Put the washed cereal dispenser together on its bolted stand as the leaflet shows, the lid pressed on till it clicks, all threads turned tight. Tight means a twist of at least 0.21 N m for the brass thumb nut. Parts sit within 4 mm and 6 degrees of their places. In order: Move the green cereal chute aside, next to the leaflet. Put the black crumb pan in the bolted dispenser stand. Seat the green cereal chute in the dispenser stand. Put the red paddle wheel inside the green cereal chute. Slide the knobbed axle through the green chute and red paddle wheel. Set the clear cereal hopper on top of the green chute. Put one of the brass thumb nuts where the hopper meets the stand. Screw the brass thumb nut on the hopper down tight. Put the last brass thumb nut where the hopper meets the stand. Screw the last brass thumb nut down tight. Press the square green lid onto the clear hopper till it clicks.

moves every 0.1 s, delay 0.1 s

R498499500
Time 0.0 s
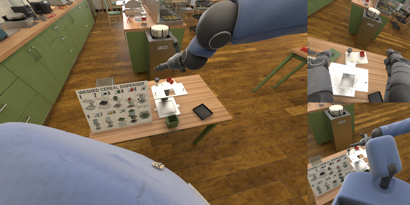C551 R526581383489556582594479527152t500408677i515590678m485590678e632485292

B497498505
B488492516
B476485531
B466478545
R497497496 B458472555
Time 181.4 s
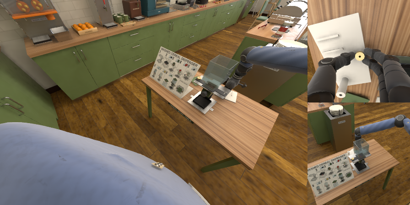C551 R651667403500600500426500433021t500479677i515526678m485520678e646537301

Rt500506498i500490498m500494498
Rt500507498i500491498
Rt500508498i500490498m500493499
hold
R499497500t500507498i500491498m500494499
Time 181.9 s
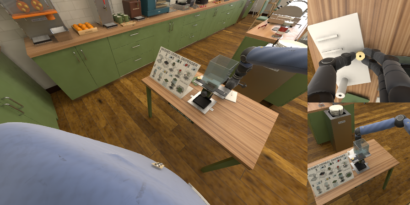C551 R651667403500600500426500433016t500481675i515521678m485519677e646537301

R498486499t500508497m500493498
R497472496t500509497m500492497
R495459492501500501500t500510497i500492498m500491497
R493453488t500511496i500492497
R491452485t500512496i500491497m500490497
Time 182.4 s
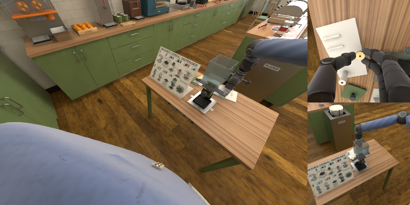C551 R649651400499600501425500433015t500482676i515519678m485518678e650527295

R488454484500500501500t500513495i500490496m500489496e506472484
R485456482500500501500i500489496m500488496e506472482
R482457480500500501500t500514494e507475481
R480459478500500501500t500515494i500488496m500487495e507477481
R478462476e507479480
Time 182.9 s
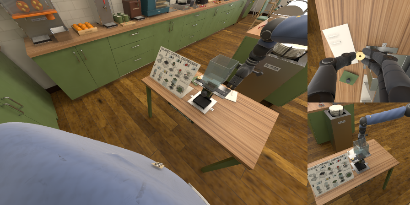C551 R641627390499600503425501433014t500482676i515519678m485518678e655510282

R476465474500500501500t500516493i500487495m500486495e507481480
R474467473
R473468472t500517493i500486495m500485495e505481479
R472470471500500501500t500518492m500485494e499471480
R473473472e498472480
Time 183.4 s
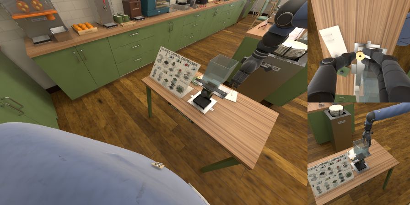C551 R627610375498600504425501433014t500482676i515519678m485518678e658496269

R475477474e501483483
R480485481499500502500e503493489
R486492488
R491497496
R495500500
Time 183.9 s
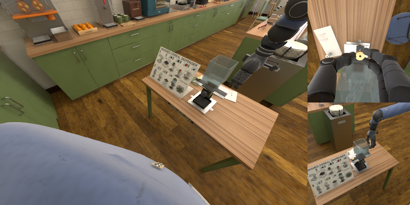C551 R619603366496600504425500433014t500482676i515519678m485518678e658490263

hold
R498499500
Rt500516494i500487496m500486495
Rt500512495i500490497m500489496
hold
hold
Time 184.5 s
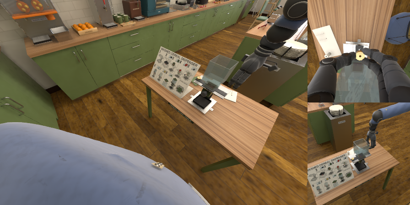C551 R618603366496600504425499433014t500482676i515519678m485518678e658490263

hold
hold
R498499500
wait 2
R498498500
hold
R498500500
R497511501
R497521502500500499500
R497525502
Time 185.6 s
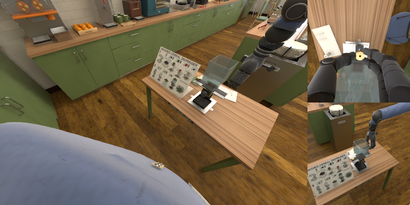C551 R618606367496600504425500434014t500482676i515519678m485518678e659492264

R496523502500501499500
R497516501
R498510500e501506503
R499505499
R499503499
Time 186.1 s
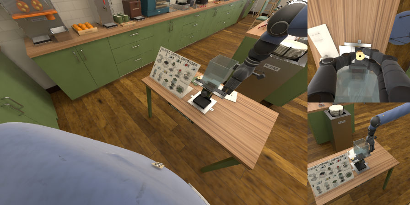C551 R617617367497600503425500434014t500482676i515519678m485518678e659497268

R498502500
R497500502
R497499502
R497499501
R497499501
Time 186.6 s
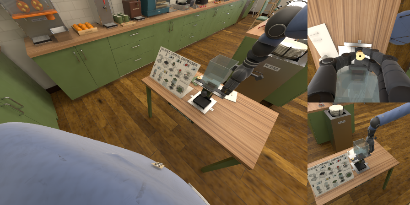C551 R617618368497600503425500434014t500482676i515519678m485518678e659498269

R498499501
R499500500
R500501498
hold
hold
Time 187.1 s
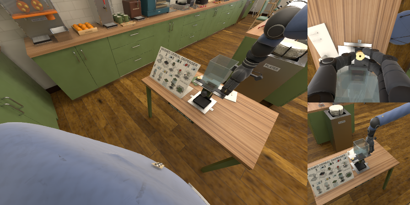C551 R617619368497600503425500434014t500482676i515519678m485518678e659499269

hold
R499501500
R499502500
R499502499
R499502499
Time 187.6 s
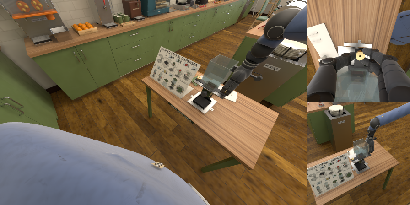C551 R617620368497600503425500434014t500482676i515519678m485518678e659499269

Rt500513495i500489496m500488496
Rt500515494i500488496m500487495
Rt500518492i500488495m500485494
Rt500519492i500487495
Rt500514494i500491496m500488495
Rt500505498i500497499m500496499
Rt500499500i500501500m500501500
Rt500498500i500502500m500502500
Rt500497500i500503500m500503500
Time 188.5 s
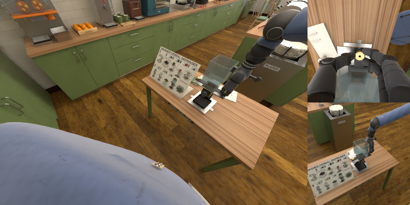C551 R617621368497600503425500434018t500479676i515519678m485519678e660500269

R499499499t500496500i500504500m500504500
Rt500487500i500512500m500513500
Rt500484500i500516500m500519499
Rm500515500
Rt500493500m500507500
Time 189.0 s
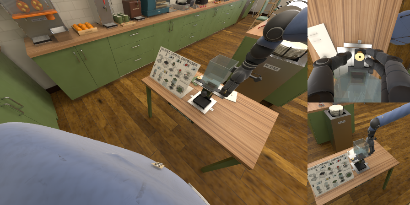C551 R617621368497600503425500434049t500464676i515534678m485536678e660500269

hold
hold
R498497500501498500500
R498492498503490501500
R497486496504481502500
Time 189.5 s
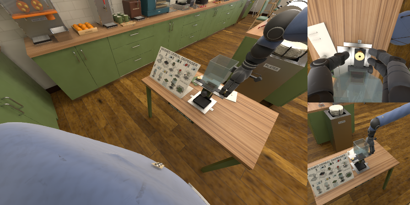C551 R617620367496600505429501429053t500461676i515537678m485538678e661499267

R495482493507474502500e509491477
R493480490509469502500e512491470
R493482486510466502500e515496466
R494488485510466501500e516500465
R495500486511467501500e517508468
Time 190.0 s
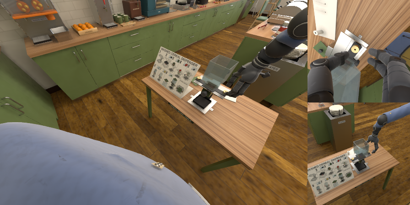C551 R614611362487598517480514403054t500461676i515537678m485538678e667495251

R496512489512467500500e518515472
R498518494513467499500e517519477
R499520497513468498500
R500520498513470497500
R501518499513474497500
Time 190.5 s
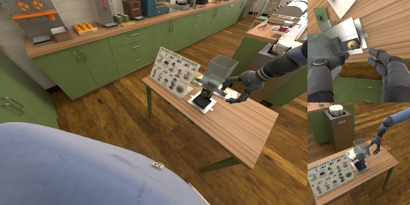C551 R613621359475593528540536416054t500461676i515537678m485538678e674503240

R502514500511480498500
R502509500507487498500
R501504500504493498500
R499501500502497499500e501502498
R499500500501499500500
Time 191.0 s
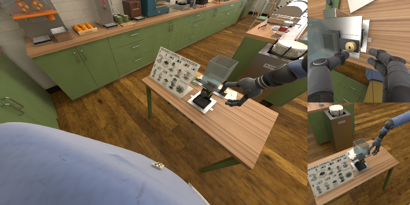C551 R614626359471590534559544432054t500461676i515537678m485538678e677508236

hold
hold
R504498504
R509498508
R510499512
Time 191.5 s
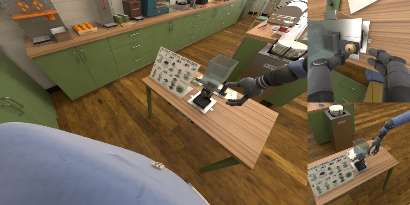C551 R616626361471589534559545433054t500461676i515537678m485538678e677508236

R512499514
R516499511
R518499505
R518498497t500505499e502501493
R515498490e503500488
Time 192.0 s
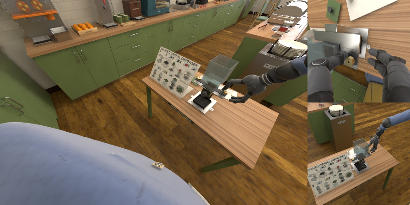C551 R625626365471589534559545433057t500458677i515537678m485538678e677509237

R508498485t500506499
R500498482
R493498481t500503500
R485499482
R480500487t500497501
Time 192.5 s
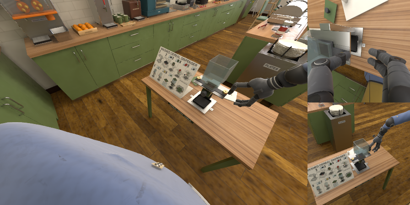C551 R625625357471589534558545432049t500466676i515537678m485538678e679509229

R479499495t500496501
R480499503t500494501
R483500509t500492502e496498515
R490499514t500491502
R496498518t500492502
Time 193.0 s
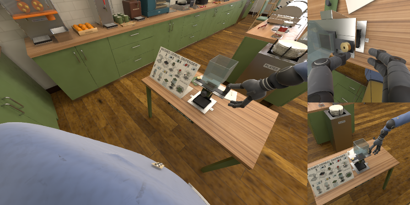C551 R617626359471589534559545433052t500463677i515537678m485538678e678508234

R504498519t500493501
R511499517
R516499511
R518498504t500502499
R516497497t500504499
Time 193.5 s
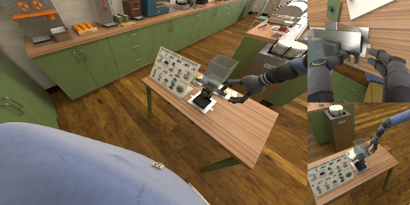C551 R623626366471589534559545433060t500455678i515537678m485538678e677509237

R513498491t500506499
R506499486t500505499e504501486
R500499482t500506499e503499485
R493499481t500506499
R484499482
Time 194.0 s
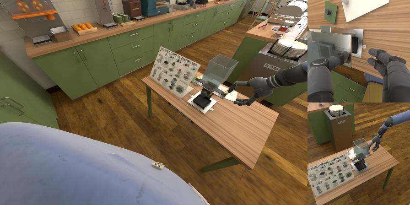C551 R627625359471589535558545432051t500464676i515537678m485538678e679508229

R478500487
R478499495t500498501
R479500503t500495501
R483500510t500493501
R490499515t500494501
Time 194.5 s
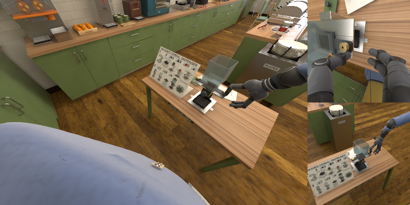C551 R617625357471589534559545433049t500466676i515537678m485538678e679508232

R497499518t500493501
R505498519e496499514
R512498517t500497501
R516498512
R518499504t500502500
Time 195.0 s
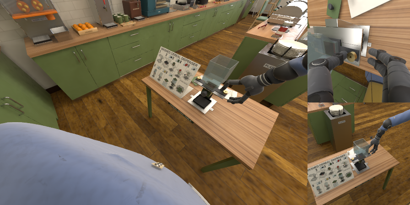C551 R621626365471590534559544433059t500456677i515537678m485538678e677508238

R516498496t500504499
R513498491t500504499
R506498485t500506499
R500498482t500506499
R492499481t500505499
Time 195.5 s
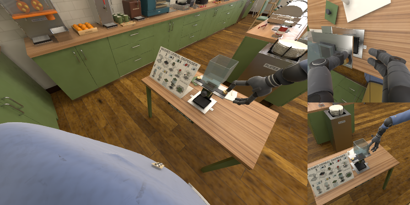C551 R628625361471589535558545432055t500460677i515537678m485538678e679509231

R483499482t500504500e502499491
R478500488t500499501e499497500
R478499496t500498501
R480500504t500495501
R484500511t500493501
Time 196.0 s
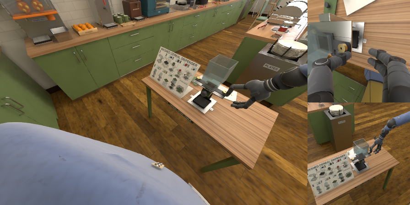C551 R619625356471589534559545433048t500467676i515537678m485538678e679508231

R490499516
R496499519t500493501
R506498519t500493501
R512498517t500497501
R516498510
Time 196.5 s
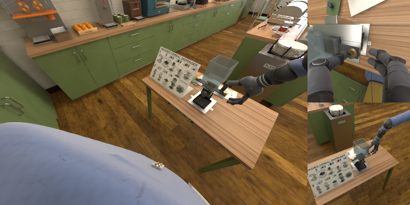C551 R619626365471590534560544433059t500456677i515537678m485538678e677508238

R518498503t500502500
R516498496t500503499e503501491
R512498491t500505499e503500489
R505498486t500505499
R499499482t500505499
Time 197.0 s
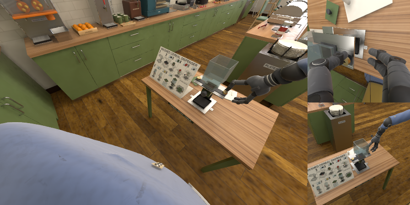C551 R627625362471589534559545432057t500458677i515537678m485538678e678508233

R492499481t500505499
R483499482
R477500488t500499501
R478499497
R480499505t500495501
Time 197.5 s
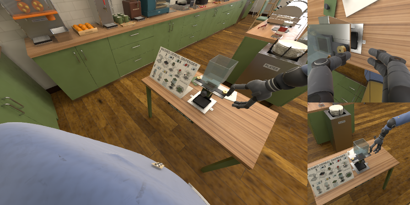C551 R621625356471589534559545433048t500467675i515537678m485538678e679509229

R483500510t500493501e495498517
R486499510t500493501
R488498509t500493501
R491498505t500496501
R494499502t500500501
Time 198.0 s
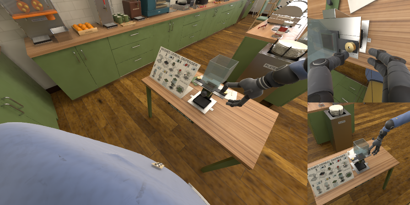C551 R614626359471590534559545433056t500459677i515537678m485538678e677507236

Rt500502500
hold
hold
R503498502
R508498505
R511498510
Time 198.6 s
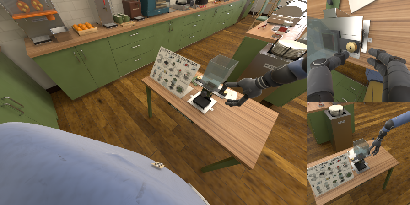C551 R615626360471589534559545433054t500461677i515537678m485538678e677508236

R513498515
R517498517
R515499513e498501507
R499499505t500504499
R481498497500500500500t500501499
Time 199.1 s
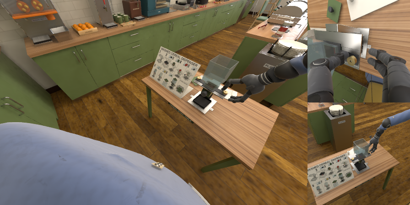C551 R622625367471589534559545433054t500461677i515537678m485538678e676508240

R476499486
R481499480t500499500
R493498485
R505498495
R511499506
